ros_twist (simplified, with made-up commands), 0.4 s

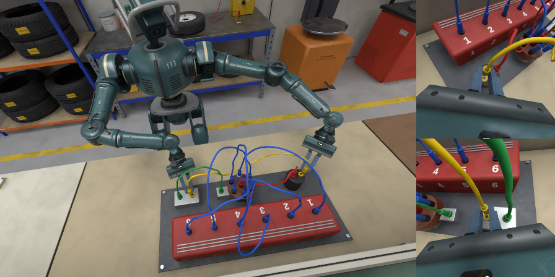R 550 65 114, 68 19 -71, 28 -96 0, 14. L 546 551 149, 51 -50 -70, -70 -71 0, 14. Base. Camera 900 157 832, -65 2 -76, 12 99 -8

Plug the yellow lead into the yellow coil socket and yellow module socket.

right_twist: {linear: {x: 0.000, y: 0.000, z: 0.000}, angular: {x: 0.00, y: 0.00, z: 0.00}}
right_gripper: {position: 0.000}
left_twist: {linear: {x: 0.001, y: 0.000, z: 0.000}, angular: {x: 0.00, y: 0.00, z: 0.00}}
left_gripper: {position: 0.000}
cmd_vel: {linear: {x: 0.000, y: 0.000}, angular: {z: 0.000}}
